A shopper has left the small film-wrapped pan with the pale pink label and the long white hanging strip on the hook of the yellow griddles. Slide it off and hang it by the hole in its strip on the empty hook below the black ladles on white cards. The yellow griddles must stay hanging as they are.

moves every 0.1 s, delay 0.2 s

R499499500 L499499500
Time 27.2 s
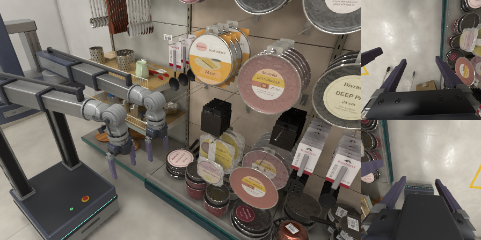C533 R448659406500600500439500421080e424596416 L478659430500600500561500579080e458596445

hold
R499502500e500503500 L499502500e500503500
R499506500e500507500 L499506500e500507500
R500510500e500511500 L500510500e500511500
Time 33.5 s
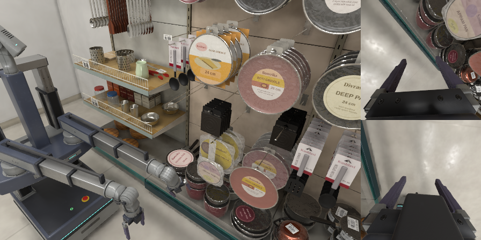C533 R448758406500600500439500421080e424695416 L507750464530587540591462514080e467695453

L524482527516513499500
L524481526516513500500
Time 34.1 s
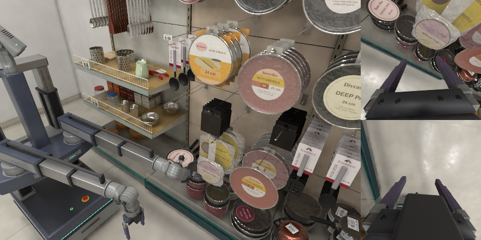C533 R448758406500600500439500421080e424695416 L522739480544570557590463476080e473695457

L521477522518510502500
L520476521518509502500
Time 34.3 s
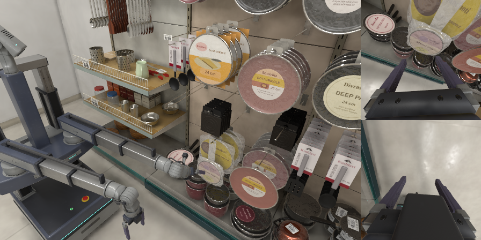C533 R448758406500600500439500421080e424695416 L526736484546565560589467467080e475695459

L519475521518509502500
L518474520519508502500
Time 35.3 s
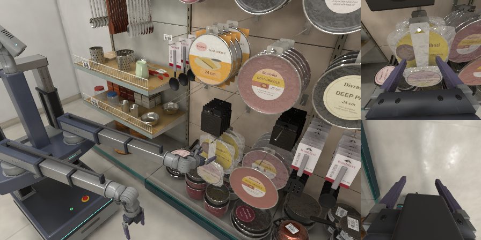C533 R448758406500600500439500421080e424695416 L542717500557535574579500439080e483695465

hold
hold
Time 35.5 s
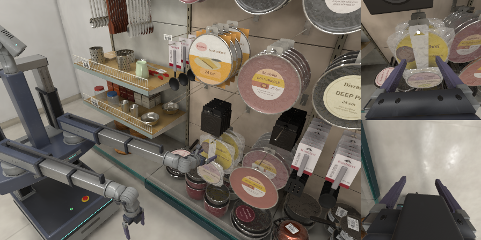C533 R448758406500600500439500421080e424695416 L542717500558534574579500439080e483695465

hold
hold
L498498500
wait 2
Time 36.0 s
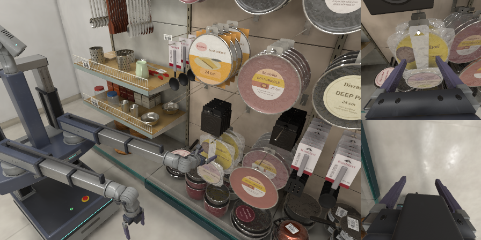C533 R448758406500600500439500421080e424695416 L542717500558534574579500439080e483695465

hold
L501498502500500500480
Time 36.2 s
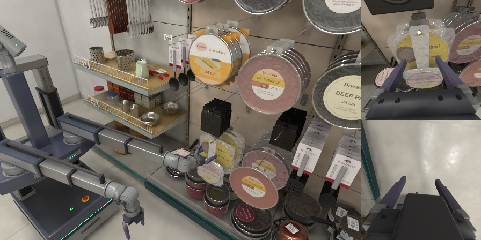C533 R448758406500600500439500421080e424695416 L541717500558534574579500439080e483695465

L504498504
L507498509
L510499513
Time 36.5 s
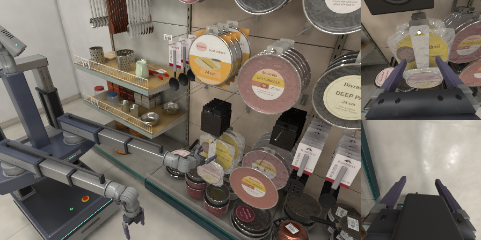C533 R448758406500600500439500421080e424695416 L542717501558534574579500439080e484695466

L511499515
L511498514
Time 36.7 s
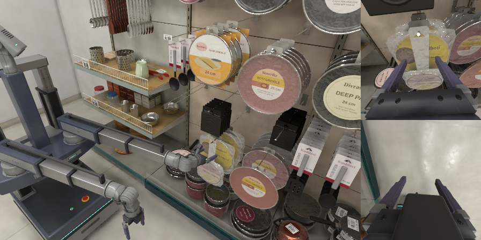C533 R448758406500600500439500421080e424695416 L544717503557534574579500439069e486695468

L508498511
L505498507
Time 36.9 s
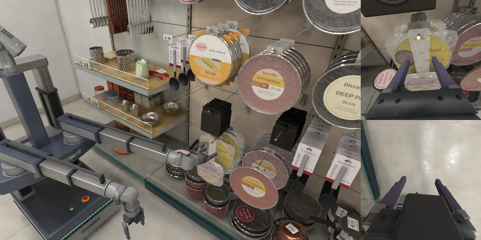C533 R448758406500600500439500421080e424695416 L547717507557534574579500439060e488695471

L502498503
hold
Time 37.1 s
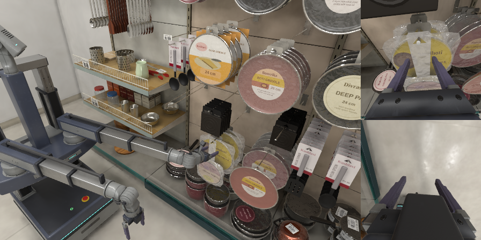C533 R448758406500600500439500421080e424695416 L548717508557534574579500439060e489695472

L499498500500500500460
L499498500500500500460
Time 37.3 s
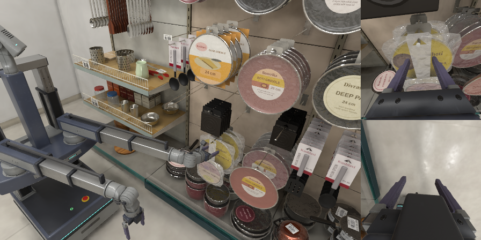C533 R448758406500600500439500421080e424695416 L548717508558534574579500439060e489695472

L499498500500500500460
L500498500500500500460
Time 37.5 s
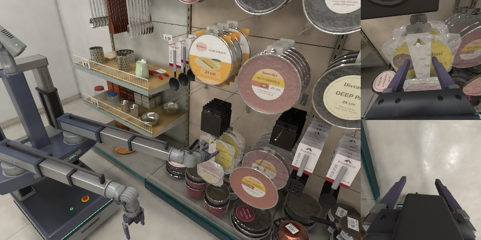C533 R448758406500600500439500421080e424695416 L548717508557534574579500439055e489695472

L499498501500500500460
L499498501500500500490
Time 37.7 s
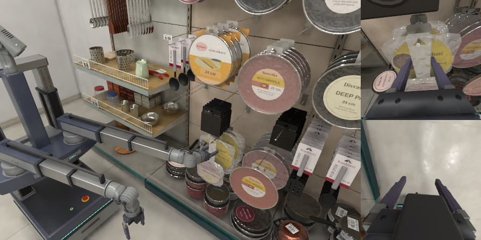C533 R448758406500600500439500421080e424695416 L548717508557534574579500439045e489695472

L499498500500500499490
L497497499500500499490
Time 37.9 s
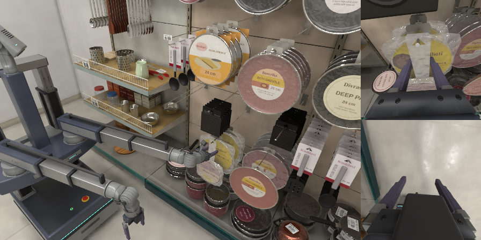C533 R448758406500600500439500421080e424695416 L548717508558534574579501439045e489695472

L496495497501500499500
L494494494
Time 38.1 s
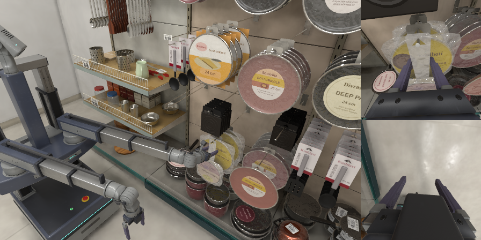C533 R448758406500600500439500421080e424695416 L548717508558534574579500439045e489695472

L493494492501500498500
L493494492502500498500
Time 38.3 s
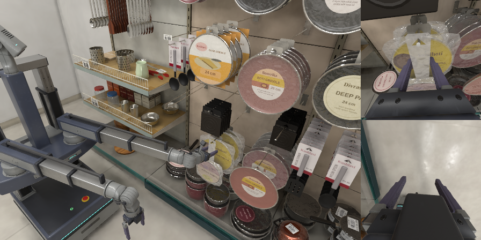C533 R448758406500600500439500421080e424695416 L547716507558533575579500439045e488695471

L493492492502500498500
L493492492502500498500
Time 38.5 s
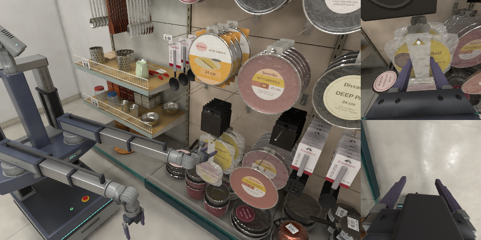C533 R448758406500600500439500421080e424695416 L546715505558531575579500439045e487695470

L493493492502500498500
L491495491
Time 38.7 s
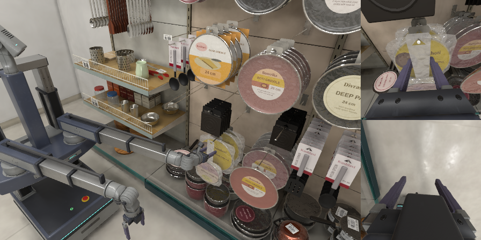C533 R448758406500600500439500421080e424695416 L544714503559530575579500439045e485695468

L487496489
L478497494
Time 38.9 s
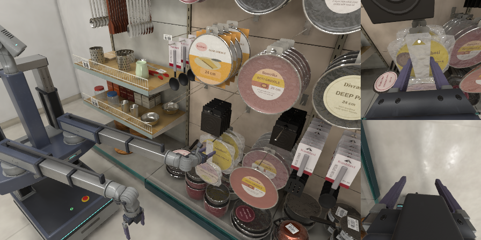C533 R448758406500600500439500421080e424695416 L543714502559529576579500439045e484695466

L470498503
L463499516
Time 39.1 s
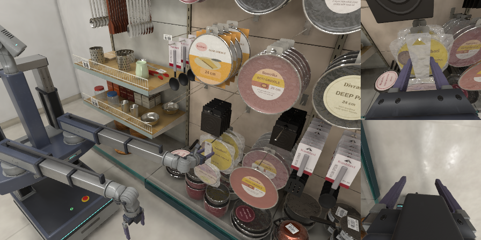C533 R448758406500600500439500421080e424695416 L539713500559529576579500439045e480695465

L460499526500500500500
L457500533500500501500
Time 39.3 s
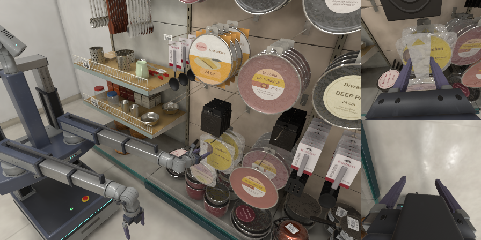C533 R448758406500600500439500421080e424695416 L530714504559529575579500438045e473695468

L456501534
L456501533499499500500
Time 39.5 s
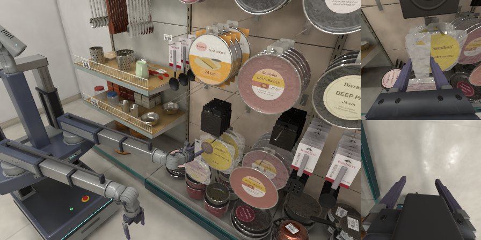C533 R448758406500600500439500421080e424695416 L523714509559530575579500438045e464695474

L456501533499499500500
L456501533
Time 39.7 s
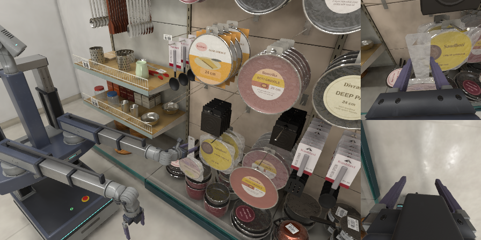C533 R448758406500600500439500421080e424695416 L514715516559531575579500439045e455695481

L456500534500500501500
L457501535499500500500
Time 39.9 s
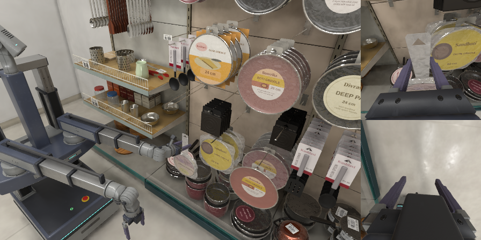C533 R448758406500600500439500421080e424695416 L505715523558531575579500439045e446695487

L458501537
L460500538
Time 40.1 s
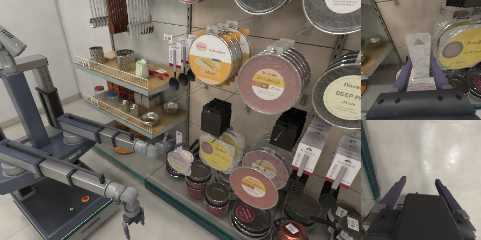C533 R448758406500600500439500421080e424695416 L494716533558533575579500439045e437695494

L463500539500499501500
L467501539
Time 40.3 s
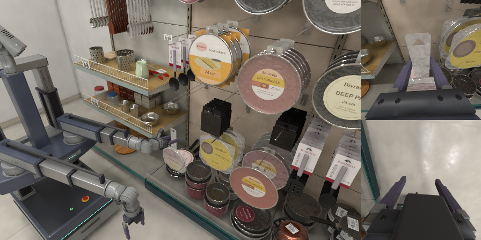C533 R448758406500600500439500421080e424695416 L488716538558533574579500438045e428695502

L472500535
L477500529500500500500
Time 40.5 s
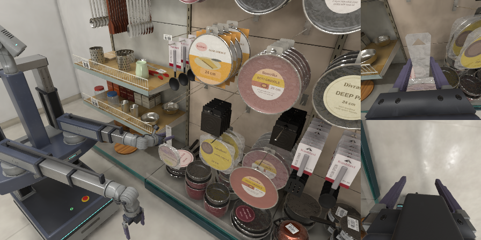C533 R448758406500600500439500421080e424695416 L481716547557534575579500439045e421695509

L482500523
L488499515500500500500
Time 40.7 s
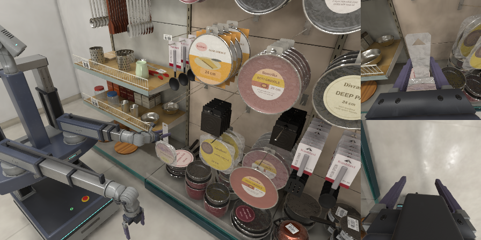C533 R448758406500600500439500421080e424695416 L476717553557534575579500439045e416695515

L492499509
L496499504
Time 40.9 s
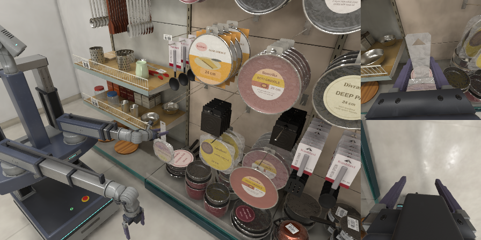C533 R448758406500600500439500421080e424695416 L473717557558534574579500439045e413695518

hold
hold
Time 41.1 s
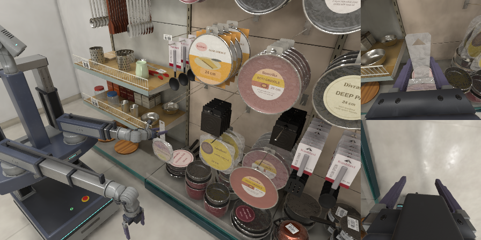C533 R448758406500600500439500421080e424695416 L472717558557534574579500439045e412695519

hold
L499498500
R500495500e500496500 L499494500e499496500
R500487500e500488500 L499486500e499488500
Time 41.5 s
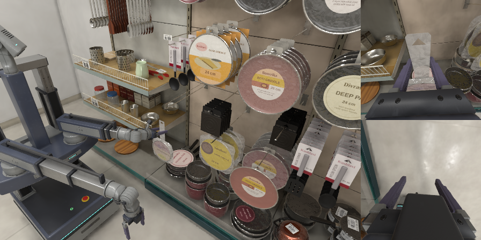C533 R448758407500600500439500421080e424695416 L472717558557534574579500439045e412695519

R499478500e500481500 L500477499e499481500
R499471500e499477500 L500471499e499477499
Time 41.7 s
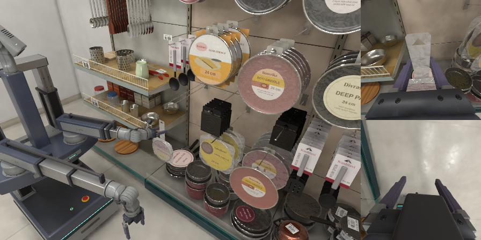C533 R448756407500600500439500421080e424693416 L472715558557534574579500439045e412693519

R499468500e500476500 L499468500e499476499
R500469499e500477500 L499470500e498477500
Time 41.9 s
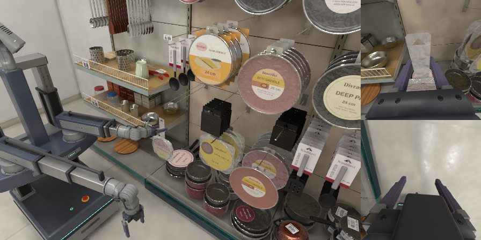C533 R448751407500600500439500421080e424688416 L473709558558533575579500439045e412688518

R500470499e500477500 L499473500e499477500
R500472500e500477500 L500476499e500477500
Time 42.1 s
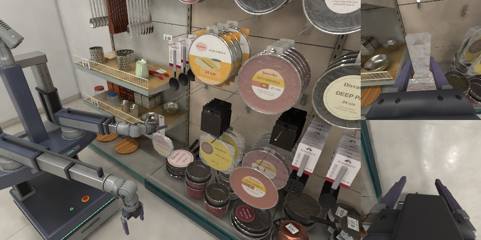C533 R448746407500600500439500421080e424683416 L472704558558532575579500439045e412683518

R499478500e500479500 L499481500e500479501
R499487500
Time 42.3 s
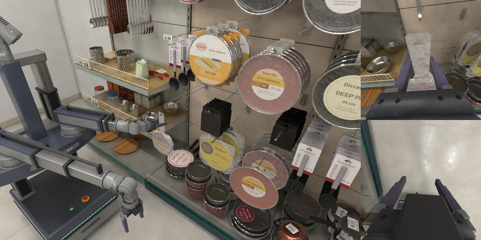C533 R448741406500600500439500421080e424678416 L473699558558533575579500439045e412678518

hold
hold
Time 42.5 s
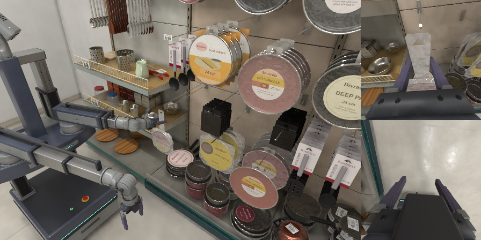C533 R447738406500600500439500421080e424675416 L472697558557534574579500439045e412675519

hold
R500499500
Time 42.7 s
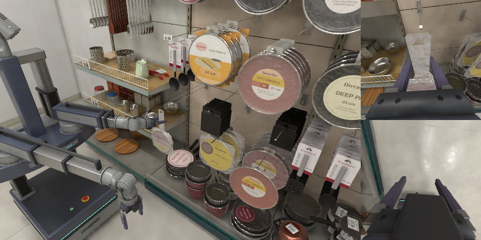C533 R448738406500600500439500421080e424675416 L472697558557534574579500439045e412675519

L500498500
L501496501501500499500
L504494502
L507491505503500498500
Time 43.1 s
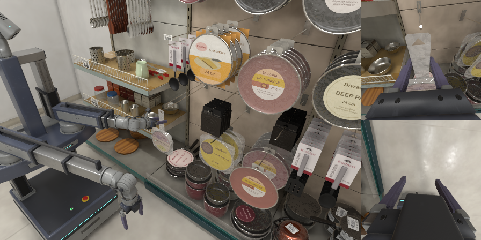C533 R448738406500600500439500421080e424675416 L473697558557534574579500439045e413675519

L510488507504500497500
L510489509504500497500
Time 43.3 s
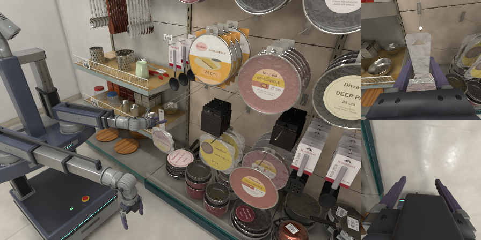C533 R448738406500600500439500421080e424675416 L474696559558532575579500439045e414675519

L509492509
L507496507501500499500
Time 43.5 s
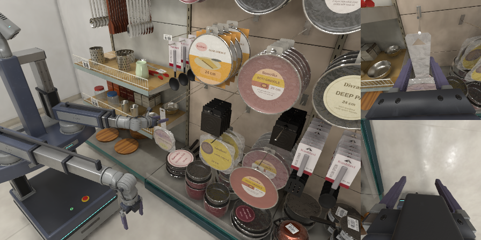C533 R448738406500600500439500421080e424675416 L477693561559528576579500439045e416675520

L506498506
L504500506499500500500
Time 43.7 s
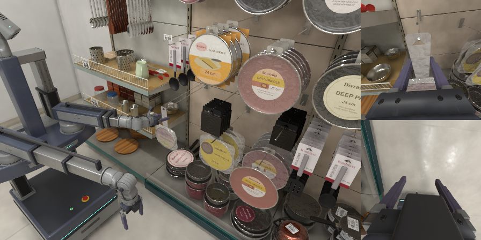C533 R448738406500600500439500421080e424675416 L478692562559527576579500439045e417675521

L503502506499500501500
L503502506499500501500
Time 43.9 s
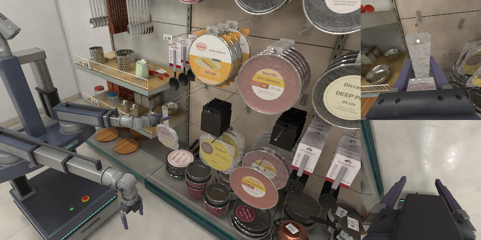C533 R448738406500600500439500421080e424675416 L479693563559527576579500439045e418675522

L504502506499500501500
L505502506499500501500
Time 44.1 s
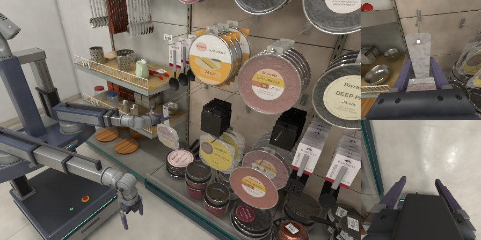C533 R448738406500600500439500421080e424675416 L480694565558529576579500439045e419675523

L506501507
L508500511
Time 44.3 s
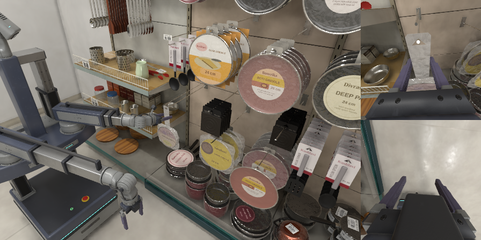C533 R448738406500600500439500421080e424675416 L481694566558530576579500439045e420675524

L510499514500500500500
L511499515
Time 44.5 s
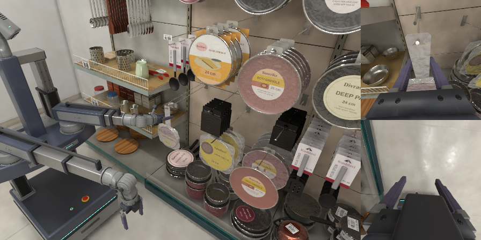C533 R448738406500600500439500421080e424675416 L483695568558531575579500439045e422675526

L510500513499500500500
L506501509
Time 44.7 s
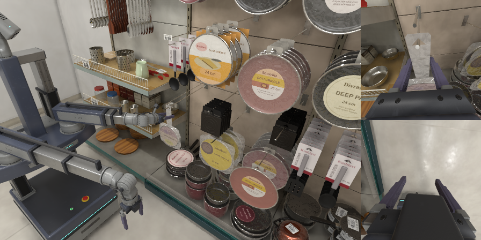C533 R448738406500600500439500421080e424675416 L485695571558531575579500439045e424675529

L503501505499500501500
hold
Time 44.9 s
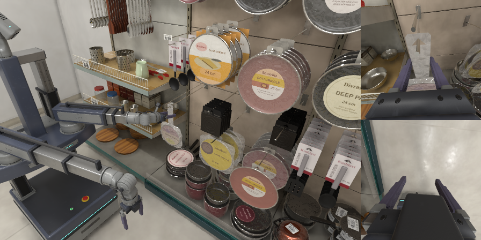C533 R448738406500600500439500421080e424675416 L487695574558532575579500439045e426675531

hold
L500499500
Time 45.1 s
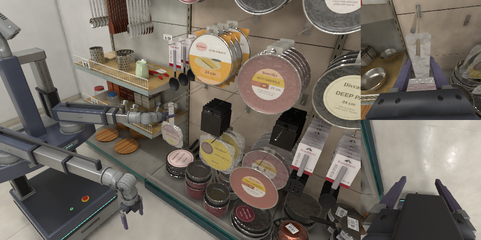C533 R448738406500600500439500421080e424675416 L488696575558532575579500439045e426675531

hold
L500499500500500500517
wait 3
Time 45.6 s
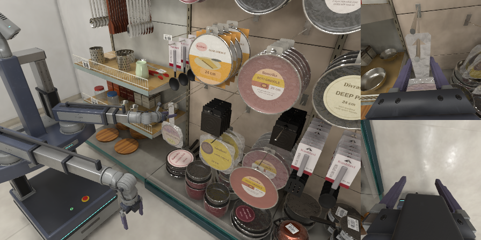C533 R448738406500600500439500421080e424675416 L488696575558532575579500439045e426675531

hold
hold
